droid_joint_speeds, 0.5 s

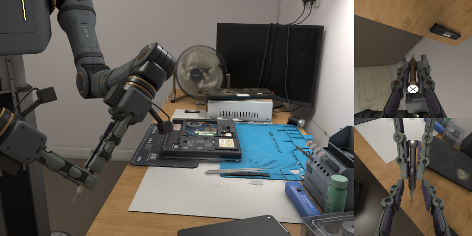R joints 32 -6 75 39 -90 -88, 611 -9 155, 18 71 -68, 97 0 25, 36. L joints 31 -5 80 40 -94 88, 604 24 175, 18 -71 -69, 94 -8 33, 13. Torso joints 712. Camera 1118 -200 427, -75 59 -30, 62 78 0

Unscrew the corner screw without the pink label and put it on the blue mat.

[0.00, 0.00, 0.00, 0.00, 0.00, 0.00, 0.99, 0.00, 0.00, 0.00, 0.00, 0.00, 0.00, 1.00, 0.000]
